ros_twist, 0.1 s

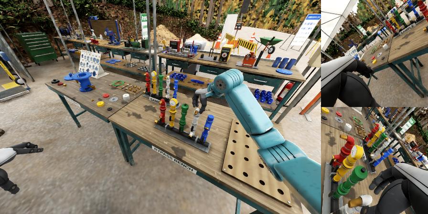R 576 -269 246, 0 0 -100, 100 8 0, 38, tips 15 20 125, 24 73 126, 6 74 126. L 373 389 229, 26 -2 -97, -96 10 -26, 96, tips 15 12 123, 21 -106 124, 4 -106 125. Base. Head -8 38. Camera 135 -12 619, 78 -11 -61, -14 -99 0

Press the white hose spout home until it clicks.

right_twist: {linear: {x: 0.002, y: -0.005, z: -0.068}, angular: {x: 0.00, y: 0.00, z: 0.00}}
right_gripper: {position: 0.029}
right_thumb: {thumb_x: 0.000, thumb_y: 0.035, thumb_z: 0.000}
right_index: {index_x: 0.000, index_y: -0.030, index_z: 0.000}
right_middle: {middle_x: 0.000, middle_y: -0.030, middle_z: 0.000}
left_twist: {linear: {x: 0.000, y: 0.000, z: 0.000}, angular: {x: 0.00, y: 0.00, z: 0.00}}
left_gripper: {position: 0.096}
left_thumb: {thumb_x: 0.000, thumb_y: 0.000, thumb_z: 0.000}
left_index: {index_x: 0.000, index_y: 0.000, index_z: 0.000}
left_middle: {middle_x: 0.000, middle_y: 0.000, middle_z: 0.000}
cmd_vel: {linear: {x: 0.000, y: 0.000}, angular: {z: 0.00}}
head: {pan: 0.00, tilt: 0.00}
